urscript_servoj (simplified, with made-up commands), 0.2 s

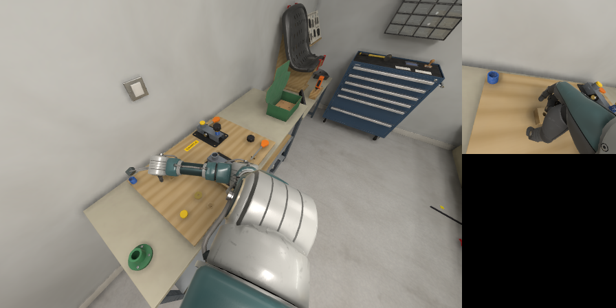R joints 15 40 -20 92 9 -69 71, 573 -353 99, 15 8 -99, 69 -73 5, 41, tips 15 8 124, 15 85 125, 6 43 74, -10 40 66, -21 39 60. Torso joints 812. Base. Head -68 49. Camera 82 -78 751, 24 -61 -75, -93 -37 0
servoj([0.2683, 0.6937, -0.3496, 1.5998, 0.1556, -1.2034, 1.2442])
rq_move(146)
set_thumb([0.015, 0.008, 0.124])
set_index([0.015, 0.085, 0.125])
set_middle([0.006, 0.043, 0.074])
set_ring([-0.010, 0.040, 0.066])
set_little([-0.021, 0.039, 0.060])
set_torso([0.812])
set_base([0.000, 0.000, 0.0000])
set_head([-1.1936, 0.8500])

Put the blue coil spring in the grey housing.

servoj([0.3557, 0.5675, -0.3204, 1.4405, 0.0984, -1.0892, 1.3358])
set_base([0.000, 0.000, -0.0004])
